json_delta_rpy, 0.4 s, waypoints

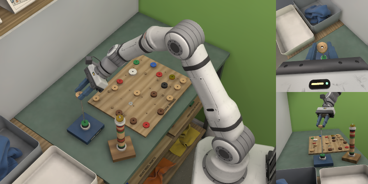R 658 -158 1051, 63 43 -64, 57 -82 1, 30. Base. Camera 242 740 2175, 13 -64 -76, -98 -20 0

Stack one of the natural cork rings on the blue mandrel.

{"arm": {"position": {"x": -0.3, "y": 0.0, "z": -119.4}, "grip": 0.00}}
